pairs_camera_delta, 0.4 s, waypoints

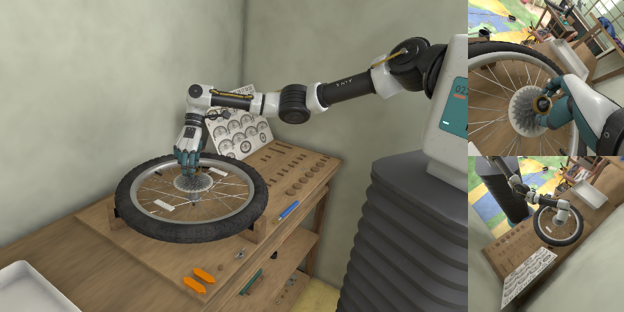R -135 42 1082, -5 90 44, -23 42 -88, 49, tips 15 15 124, 24 79 125, 6 79 125, -10 41 66, -21 39 59. Base. Camera 1477, 4 -89 -45

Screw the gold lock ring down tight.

position x=+1 y=+0 z=+0 rotation rx=+0.6 ry=-2.7 rz=-1.5 grip=-2 thumb thumb_x=+0 thumb_y=+0 thumb_z=+0 index index_x=+0 index_y=-3 index_z=+0 middle middle_x=+0 middle_y=-3 middle_z=+0 ring ring_x=+0 ring_y=+0 ring_z=-1 little little_x=+0 little_y=+0 little_z=+0 | base forward=+0 left=+0 turn_left=+0.0
